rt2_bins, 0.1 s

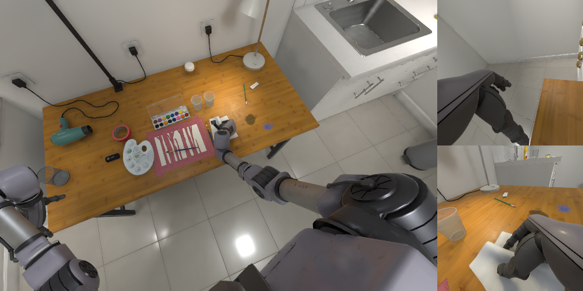R 559 -360 761, 62 -2 -78, -12 -99 -7, 21, tips 15 12 125, 21 53 126, 5 44 74, -11 40 66, -27 38 59. L 585 426 984, 6 -2 -100, 50 -86 4, 96, tips 15 12 123, 26 -105 124, 5 -106 125, -16 -106 122, -40 -102 103. Base. Camera 203 -36 1650, 28 -23 -93, -64 -77 0

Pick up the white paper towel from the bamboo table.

0 128 128 128 128 128 128 213 129 132 128 129 129 129 128 128 128 128 128 128 128 128 128 128 128 128 128 128 128 0 128 128 128 128 128 128 128 128 128 128 128 128 128 128 128 128 128 128
